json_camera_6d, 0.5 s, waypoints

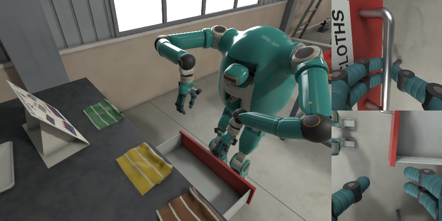R 103 -11 952, 5 84 54, -72 40 -57, 45, tips 0 -31 146, 12 30 147, -12 30 147. L 253 233 947, -38 88 27, 71 9 70, 4, tips 0 11 145, 12 -11 146, -12 -10 145. Base. Camera 1513, -4 -81 -59
{"right": {"position": [0.103, -0.011, 0.952], "rotation": [0.697, 0.355, -0.624, -0.716, 0.404, -0.570], "gripper": 0.045, "thumb": [0.000, -0.031, 0.146], "index": [0.012, 0.030, 0.147], "middle": [-0.012, 0.030, 0.147]}, "left": {"position": [0.253, 0.233, 0.947], "rotation": [-0.591, -0.460, 0.663, 0.711, 0.091, 0.697], "gripper": 0.004, "thumb": [0.000, 0.011, 0.145], "index": [0.012, -0.011, 0.146], "middle": [-0.012, -0.010, 0.145]}, "base": [0.000, 0.000, 0.000]}

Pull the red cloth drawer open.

{"right": {"position": [0.104, -0.011, 0.952], "rotation": [0.697, 0.355, -0.623, -0.716, 0.404, -0.570], "gripper": 0.045, "thumb": [0.000, -0.032, 0.145], "index": [0.012, 0.030, 0.147], "middle": [-0.012, 0.030, 0.147]}, "left": {"position": [0.268, 0.226, 0.949], "rotation": [-0.590, -0.454, 0.668, 0.718, 0.084, 0.691], "gripper": 0.000, "thumb": [0.000, -0.015, 0.129], "index": [0.012, 0.010, 0.135], "middle": [-0.012, 0.010, 0.136]}, "base": [0.000, 0.000, 0.000]}
